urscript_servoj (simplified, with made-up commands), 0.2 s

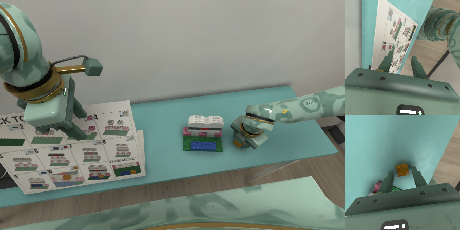R joints 84 58 -128 119 -151 72 -59, 327 -318 37, 8 -15 -99, -89 -45 0, 48. L joints 104 49 -93 135 132 -108 37, 323 171 304, 1 0 -100, -99 -11 -1, 48. Torso joints 397. Base. Head -9 57. Camera 116 -11 620, 53 -8 -84, -15 -99 0
right: servoj([1.4609, 1.0130, -2.2341, 2.0794, -2.6324, 1.2597, -1.0254])
right: rq_move(144)
left: servoj([1.8198, 0.8494, -1.6171, 2.3601, 2.2973, -1.8799, 0.6462])
left: rq_move(143)
set_torso([0.397])
set_base([0.000, 0.000, 0.0000])
set_head([-0.1505, 0.9999])

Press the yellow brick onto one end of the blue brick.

right: servoj([1.4259, 0.9954, -2.2293, 2.0454, -2.6437, 1.2326, -1.0085])
